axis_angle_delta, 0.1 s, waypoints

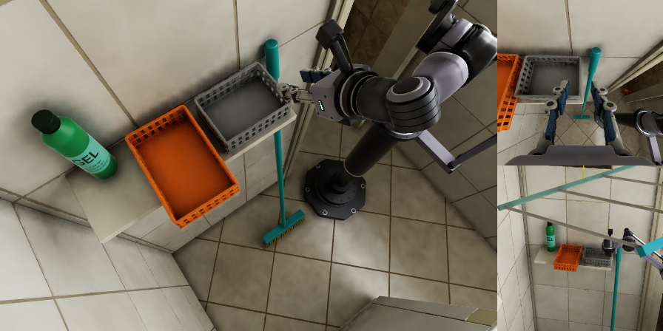R 443 -89 114, -1 -73 -68, -100 1 1, 40. Camera 698 131 579, -19 -29 -94, -82 57 -1

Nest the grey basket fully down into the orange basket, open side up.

position: 0.0 -1.5 -2.2; rotation: -0.58 0.82 0.03 0.3
